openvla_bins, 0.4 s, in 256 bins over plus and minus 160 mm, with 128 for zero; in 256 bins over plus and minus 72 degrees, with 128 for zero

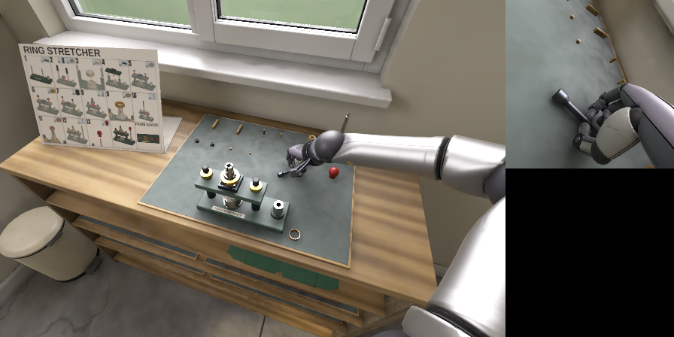R 121 6 697, 0 66 75, -38 -69 62, 0, tips 15 27 89, 16 44 90, 6 36 59, -8 34 53. Base. Head -12 49. Camera 1338, 0 -66 -75

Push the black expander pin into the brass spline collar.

128 121 119 128 128 128 0 128 129 129 128 127 128 128 128 126 128 128 126 128 128 128 128 128
